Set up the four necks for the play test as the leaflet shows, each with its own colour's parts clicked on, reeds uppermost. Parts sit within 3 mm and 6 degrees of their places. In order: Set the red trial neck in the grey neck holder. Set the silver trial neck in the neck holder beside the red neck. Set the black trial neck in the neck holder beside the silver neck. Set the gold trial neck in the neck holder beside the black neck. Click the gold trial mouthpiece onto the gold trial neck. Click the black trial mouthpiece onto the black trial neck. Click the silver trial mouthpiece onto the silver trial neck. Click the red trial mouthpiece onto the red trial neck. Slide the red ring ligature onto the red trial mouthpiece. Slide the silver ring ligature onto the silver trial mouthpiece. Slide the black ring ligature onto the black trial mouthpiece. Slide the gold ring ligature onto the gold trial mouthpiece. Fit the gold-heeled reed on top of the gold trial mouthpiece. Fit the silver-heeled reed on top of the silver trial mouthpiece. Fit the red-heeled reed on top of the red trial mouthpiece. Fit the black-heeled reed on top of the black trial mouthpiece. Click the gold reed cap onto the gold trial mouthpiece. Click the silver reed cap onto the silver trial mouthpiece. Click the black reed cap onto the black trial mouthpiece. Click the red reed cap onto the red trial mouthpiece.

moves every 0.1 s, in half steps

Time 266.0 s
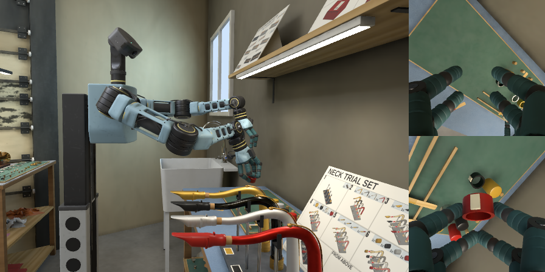C504 R551562571543590507567463564029t518479629i519524630m481505624r481496624e480518507 L554536628527596493572475435034t518525631i519475631m481475631r481525631e469492662

R447446529559566534500 L498500499
R445448528559566534500
R447448529559566532500
R445448528561566532500
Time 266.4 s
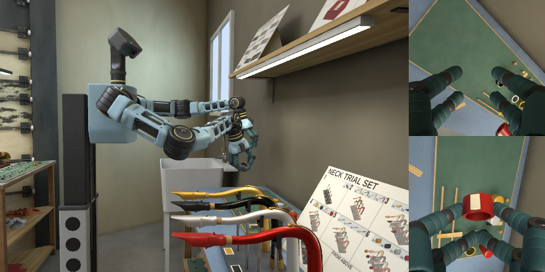C504 R542553576532592525591463519029t518479629i519524630m481505624r481496624e477522506 L554536628527596493572475435034t518525631i519475631m481475631r481525631e469492662

R445448528559566532500
R445448528559566534500e474534490
R444450530559564534500
R444450530559564532500
